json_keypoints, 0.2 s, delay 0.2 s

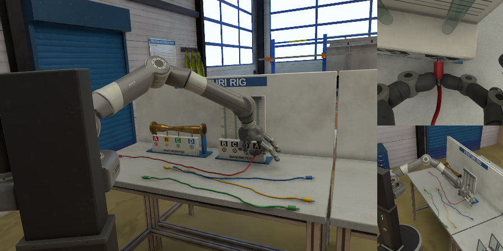R 461 -678 57, 35 -28 -89, -46 -88 10, 7, tips 0 -18 158, 30 95 176, 0 12 161, -30 95 176. Base. Camera -824 -317 479, 98 -4 -20, -5 -100 -6
{"arm": {"points": [418.9, -643.8, 164.6, 466.8, -666.2, 56.0, 454.7, -689.7, 58.8], "thumb": [0.0, -18.0, 158.4], "index": [30.3, 94.8, 176.1], "middle": [0.0, 11.9, 161.3], "ring": [-30.3, 94.8, 175.8]}, "base": [0.0, 0.0, 0.000]}

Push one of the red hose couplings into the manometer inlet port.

{"arm": {"points": [430.5, -648.3, 164.8, 477.4, -673.8, 56.9, 468.2, -691.5, 58.9], "thumb": [0.0, 1.0, 145.4], "index": [30.3, 94.4, 176.2], "middle": [0.0, -16.2, 140.5], "ring": [-30.3, 94.9, 175.7]}, "base": [0.1, 0.0, 0.000]}
